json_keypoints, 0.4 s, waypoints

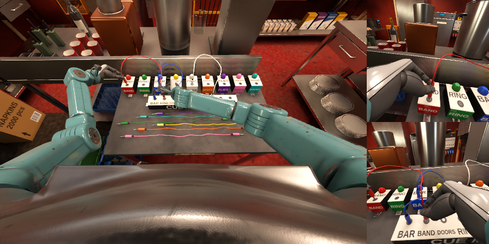R 546 105 109, 23 67 -71, 95 -33 0, 0, tips 15 37 125, 16 53 126, 6 44 68. L 636 343 130, 31 -64 -71, -90 -44 0, 0, tips 15 -40 125, 16 -56 126, 6 -44 69. Base. Head 0 62. Camera 92 0 612, 47 0 -88, 0 -100 0
{"right": {"points": [518.1, 25.1, 194.0, 536.7, 108.6, 109.2, 555.6, 102.1, 109.3], "thumb": [15.0, 36.7, 124.6], "index": [16.3, 53.4, 125.7], "middle": [6.2, 44.0, 68.0]}, "left": {"points": [598.5, 419.2, 214.2, 626.6, 338.3, 129.6, 644.6, 347.0, 129.5], "thumb": [15.3, -39.6, 124.7], "index": [16.0, -56.3, 125.6], "middle": [6.3, -44.2, 68.6]}, "base": [0.0, 0.0, 0.000], "head": [-0.001, 1.084]}

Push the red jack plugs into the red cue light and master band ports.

{"right": {"points": [518.2, 24.9, 188.9, 536.9, 108.5, 104.3, 555.8, 102.0, 104.4], "thumb": [16.1, 49.6, 120.7], "index": [18.2, 40.4, 120.8], "middle": [6.2, 44.1, 64.3]}, "left": {"points": [598.1, 418.2, 208.7, 626.1, 337.3, 124.0, 644.1, 346.0, 124.0], "thumb": [16.3, -52.5, 120.5], "index": [18.0, -43.3, 120.6], "middle": [6.3, -44.2, 64.4]}, "base": [-0.1, 0.0, 0.000], "head": [-0.001, 1.081]}
